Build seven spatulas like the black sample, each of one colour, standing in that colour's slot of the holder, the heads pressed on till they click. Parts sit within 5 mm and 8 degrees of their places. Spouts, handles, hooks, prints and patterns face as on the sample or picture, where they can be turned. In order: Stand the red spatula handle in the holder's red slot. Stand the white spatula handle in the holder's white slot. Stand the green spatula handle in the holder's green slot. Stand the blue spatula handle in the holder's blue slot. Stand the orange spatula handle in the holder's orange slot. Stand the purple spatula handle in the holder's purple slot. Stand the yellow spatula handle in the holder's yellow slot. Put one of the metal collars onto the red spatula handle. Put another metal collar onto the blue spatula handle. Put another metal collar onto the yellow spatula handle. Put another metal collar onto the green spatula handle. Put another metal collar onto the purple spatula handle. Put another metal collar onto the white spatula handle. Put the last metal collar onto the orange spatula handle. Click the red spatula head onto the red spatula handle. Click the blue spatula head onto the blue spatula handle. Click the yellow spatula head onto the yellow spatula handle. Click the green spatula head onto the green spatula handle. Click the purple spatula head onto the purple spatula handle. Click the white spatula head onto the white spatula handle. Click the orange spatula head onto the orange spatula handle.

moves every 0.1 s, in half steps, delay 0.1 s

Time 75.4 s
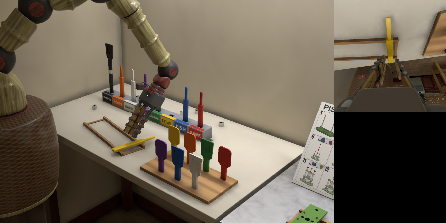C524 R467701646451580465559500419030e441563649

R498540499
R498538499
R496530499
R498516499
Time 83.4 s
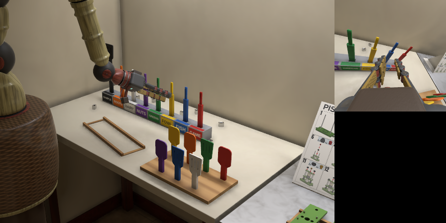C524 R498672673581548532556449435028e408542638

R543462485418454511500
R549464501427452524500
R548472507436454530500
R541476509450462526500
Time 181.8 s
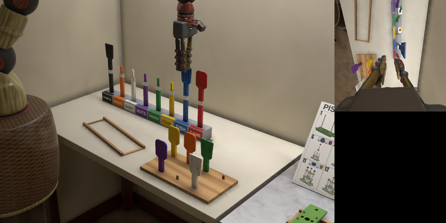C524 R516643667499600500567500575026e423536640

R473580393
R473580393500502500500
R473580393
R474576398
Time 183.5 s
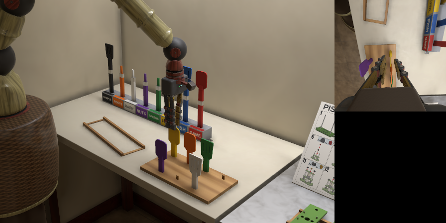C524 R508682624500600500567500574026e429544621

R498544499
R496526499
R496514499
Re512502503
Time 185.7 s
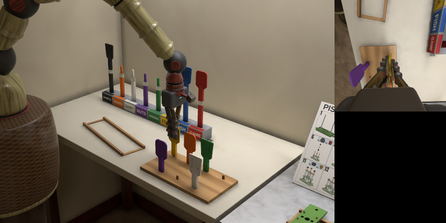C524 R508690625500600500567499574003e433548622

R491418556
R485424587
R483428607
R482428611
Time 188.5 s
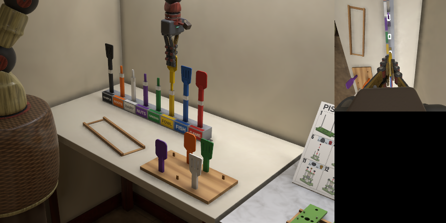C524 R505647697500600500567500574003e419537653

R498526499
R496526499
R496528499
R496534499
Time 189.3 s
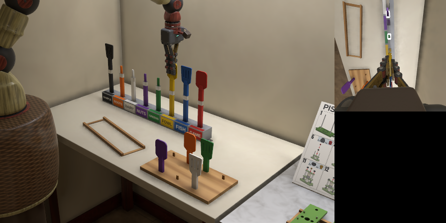C524 R505655698500600500567500574003e422541654

R497526497
R497528497
R495532496
R495534496
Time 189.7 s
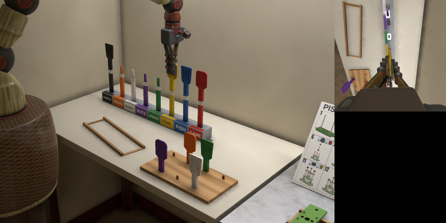C524 R505655698500600500567500574002e422541655

hold
hold
R495524497
R495516497
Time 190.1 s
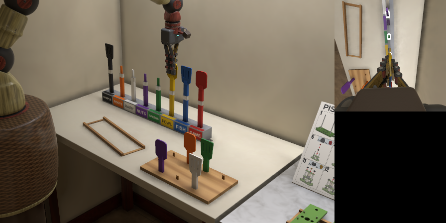C524 R505655698500600500567500574002e422542655

R493508496
R493502494500500500520
R493500494
hold
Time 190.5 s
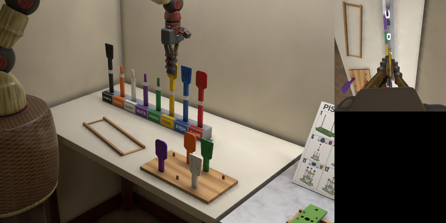C524 R505655698500600500567500574003e422541654

hold
hold
hold
R496494499
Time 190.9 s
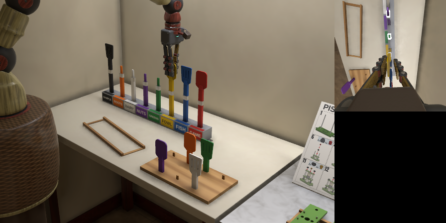C524 R505655697500600500567500574025e421540654

R498482501
R498464501
R498430499
R497406497
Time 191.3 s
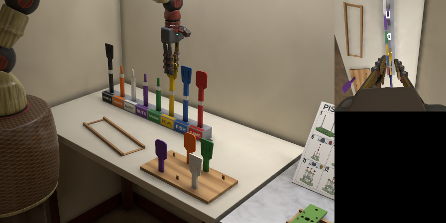C524 R505652698500600500567500574026e420539654

R502400486
R505420468
R516462440499500502500
R525500416
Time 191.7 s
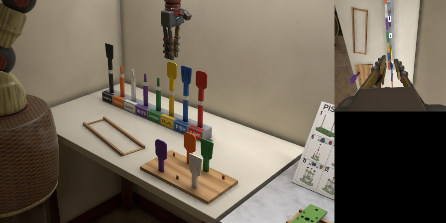C524 R506633693500600500567500574026e416533648

R531532392
R534542381
R535546377
R533546378
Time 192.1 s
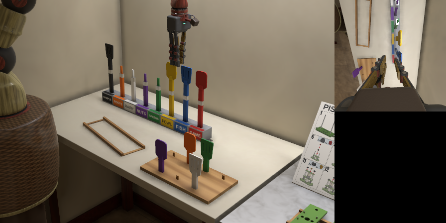C524 R512639674499600500567500574026e420534642

R532546380
R534544381
R534544381
R535546379
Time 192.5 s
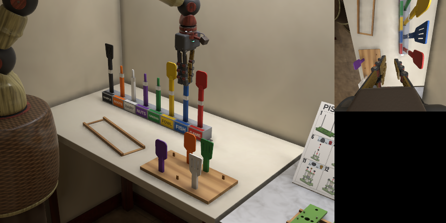C524 R521650646499600500567500574026e428539629

R535546379
R532546380
R532544380
R532546382
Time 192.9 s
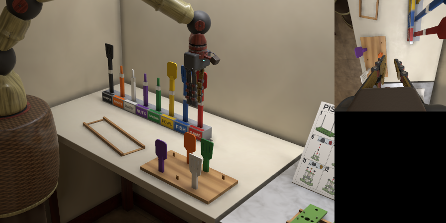C524 R528660621499600500567500574026e436546619

R532546390501500498500
R528546406
R517542438
R506538471
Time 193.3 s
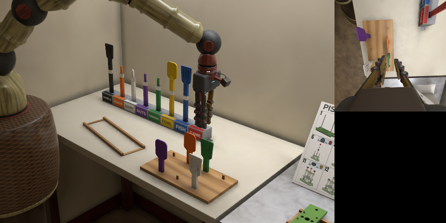C524 R535669602499600501567500574026e441554610

R500526494
R496514499
hold
hold
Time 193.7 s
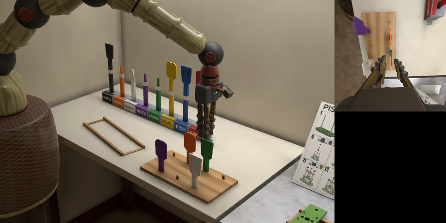C524 R536676598500600501567500574026e444558608

hold
hold
hold
hold
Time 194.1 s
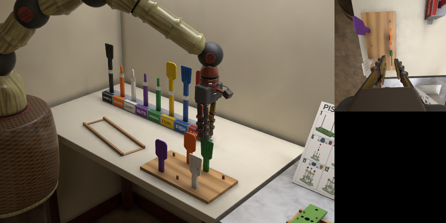C524 R536676598500600501567500574026e444558608

R495496503
hold
hold
hold
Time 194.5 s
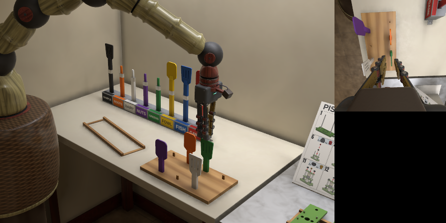C524 R536676598500600501567500574026e444558609

R498496499500500500540
R498496499500500500540
R496496501500500500540
R496496501500500500540
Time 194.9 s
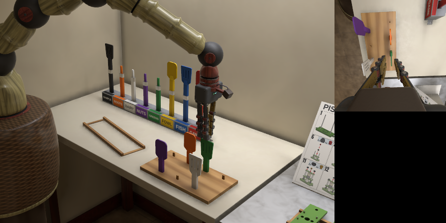C524 R536676598500600500567500574026e444558609

R496496499500500500540
R498496499500500500540
R498496499500500500540
R496496501500500500540
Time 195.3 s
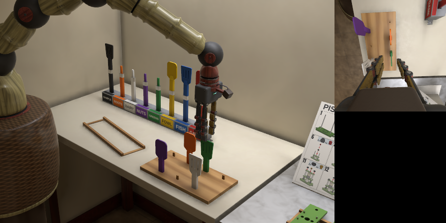C524 R536676598499600500567500574052e444558609

R496496501500500500540
R496496499500500500534
hold
hold
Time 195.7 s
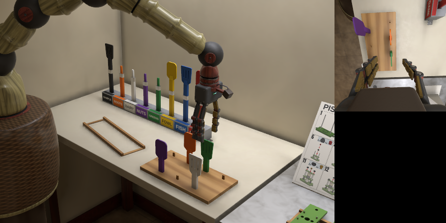C524 R536676598499600500567500574083e444558609

hold
hold
hold
hold
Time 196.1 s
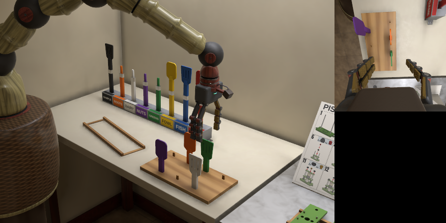C524 R536676598499600500567500574099e444558609

hold
hold
hold
hold
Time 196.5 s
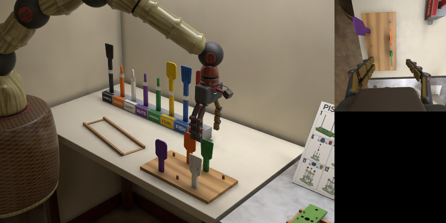C524 R536676598499600500567500574099e444558609

hold
R496496501501500498460
R496496501501500498460
R498494499500500500460
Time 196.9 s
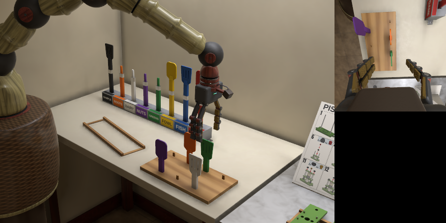C524 R535676598500600501567500574099e444558609

R498494499
R498496499500500500460
R496498501500500500460
R496496499500500500460
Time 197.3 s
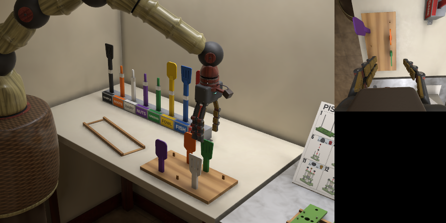C524 R536676598499600501567500574075e444558609

R496496499500500500460
R496496499500502500464
hold
hold
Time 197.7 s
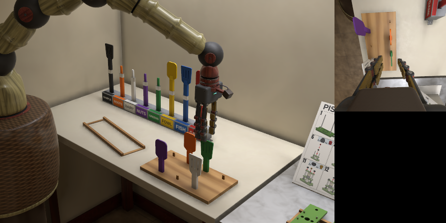C524 R536676598499600501567500574043e444558608

R498496501
hold
hold
hold
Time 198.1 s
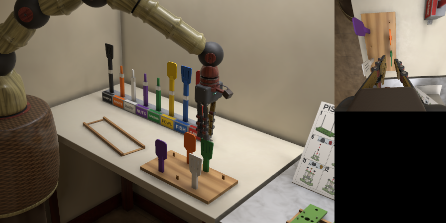C524 R536676598499600501568500574026e444558609

hold
R499510502499500498500
R503526503
R501550504
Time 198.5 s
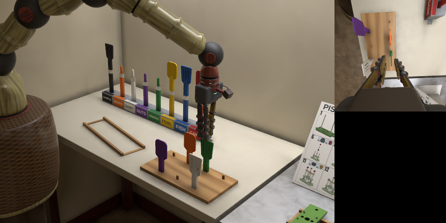C524 R536678598500600500568500574026e445559609

R501560502501500498500
R498558501
R498542499
R496524499
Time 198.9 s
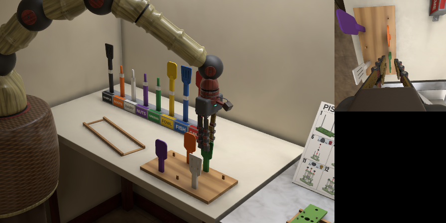C524 R537689599500600500568500573026e448565609

R496512499
R496504501
hold
hold
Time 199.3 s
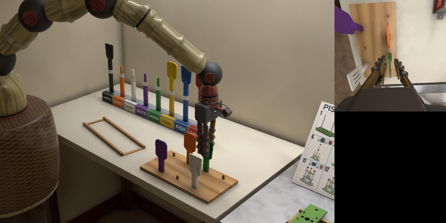C524 R537693599501600500568499573026e449567609

R498496499500500500474
hold
hold
hold
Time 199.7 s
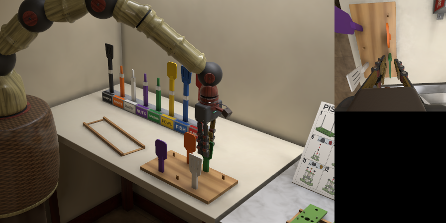C524 R537693599500600500568500573025e449567609

hold
hold
hold
hold
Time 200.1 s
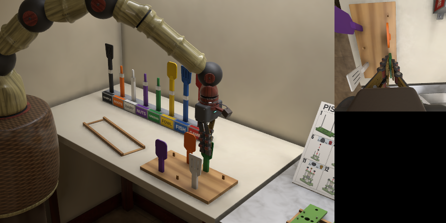C524 R537693599500600500568500573003e449567609

hold
hold
hold
hold
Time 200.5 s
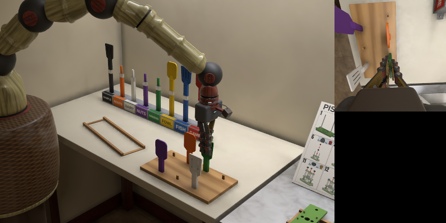C524 R537693599500600500568500573003e449567609

hold
R496478499
R496458501
R494424509
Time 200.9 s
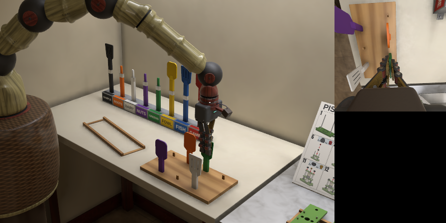C524 R537691599501600500568499573003e448565609

R487404524
R474402557
R459420590
R449438613
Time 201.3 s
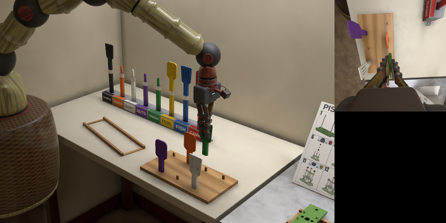C524 R533674607501600500568499573003e440552615

R445446620
R442452623
R444450622
R444450622
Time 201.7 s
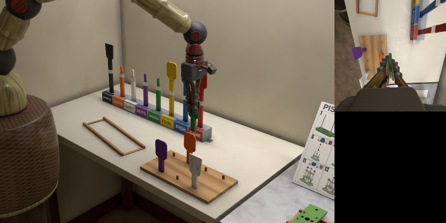C524 R522664631501600500568499573003e430542626

R442450623501500502500
R442452623
R444452624
R444452624
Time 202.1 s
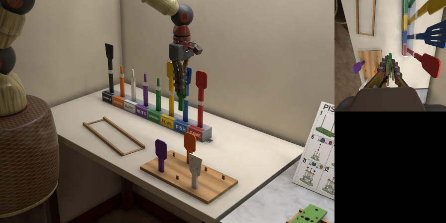C524 R511654657501600500568500573003e420535636

R444450624
R444450624
R444450624
R443450626
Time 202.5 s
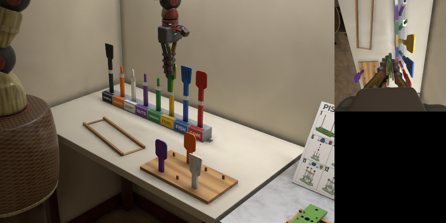C524 R502646679500600500568500574003e414532643

R444452622
R449458611
R456468594
R470494564
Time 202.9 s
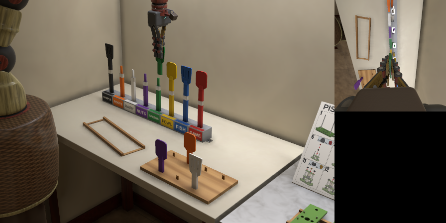C524 R491637703500600500568500573003e408530652

R482518535
R492524512
R498514501
R499504498
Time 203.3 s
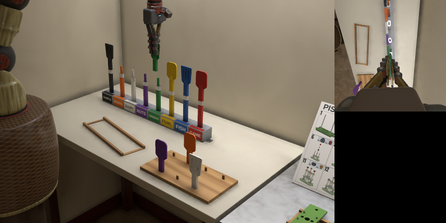C524 R487639713500600500568500573003e407531657

hold
hold
hold
hold
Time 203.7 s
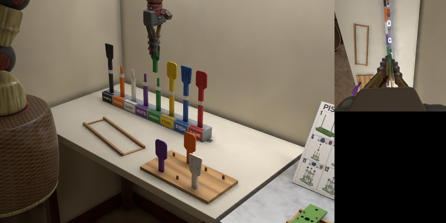C524 R487640713500600500568500574003e407531657

R499496498
R499498496
hold
hold
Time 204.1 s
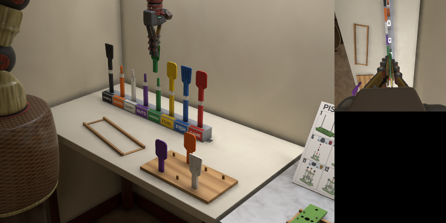C524 R487640713500600500568500574003e407531657

hold
hold
hold
R505504495500498500500
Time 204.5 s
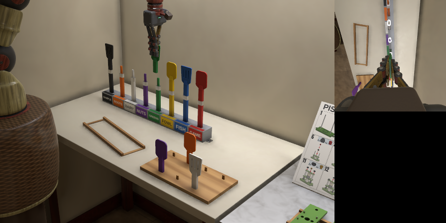C524 R487640713500600500568500574003e407531657

R513514491
R513524489500498500500
R511526491
R504526495
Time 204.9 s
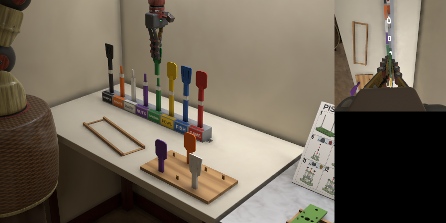C524 R490644711500600500567500574003e410534657

R499524498
R496530499
R496542499
R497554497
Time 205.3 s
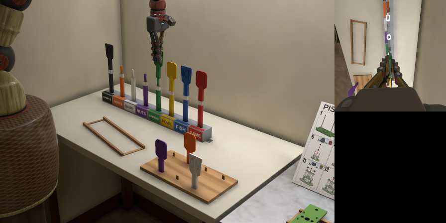C524 R490646711501600501567499574002e411534658

R495568496
R493578494
R491578494
R488576491
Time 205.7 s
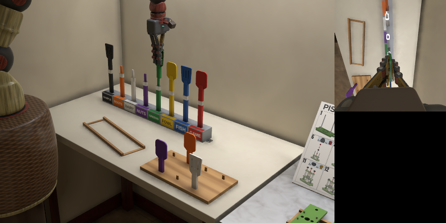C524 R491649712502600501567498574003e413536659

R486582490
hold
hold
hold
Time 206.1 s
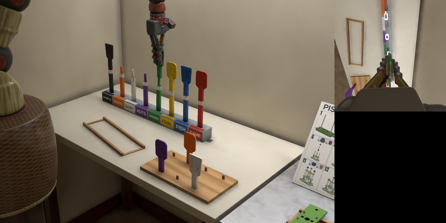C524 R491649712503600502567496574003e413537659

R488566491
R488548491
R489526493
R491506495
